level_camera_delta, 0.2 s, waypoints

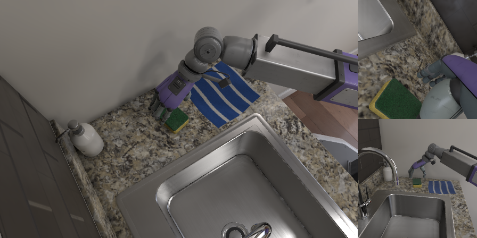R -43 717 379, -12 98 13, -71 0 -70, 88, tips 15 -4 122, 21 98 121, 4 99 123, -12 99 120, -28 98 101. Camera 1709, -3 90 43, 100 4 0

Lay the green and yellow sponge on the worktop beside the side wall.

R496534503500501500496t500502500i500498501m500497500r500497500l500498501
